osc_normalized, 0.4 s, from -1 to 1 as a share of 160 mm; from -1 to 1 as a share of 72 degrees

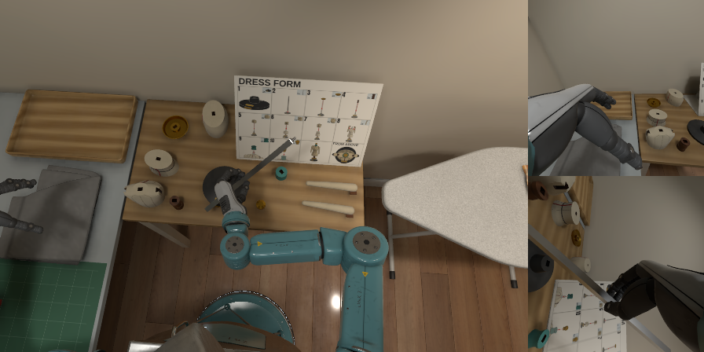R 512 -8 212, 71 -36 -61, 64 70 32, 9, tips 15 33 124, 24 57 126, 6 57 125. L 379 457 322, 24 -52 -82, -91 -42 0, 96, tips 15 12 123, 21 -106 124, 4 -106 125. Base. Camera 224 -95 1095, 33 3 -95, 7 -100 -1

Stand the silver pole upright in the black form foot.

[0.109, 0.239, 0.195, -0.162, -0.149, 0.153, 1.00, 0.000, 0.000, 0.000, 0.000, 0.000, 0.000, 0.000, 0.000, 0.000, 0.000, 0.000, 0.000, 0.000, 0.000, 0.000, -1.00, 0.000, 0.000, 0.000, 0.000, 0.000, 0.000, 0.000, 0.000, 0.000, 0.000, 0.000, 0.000]
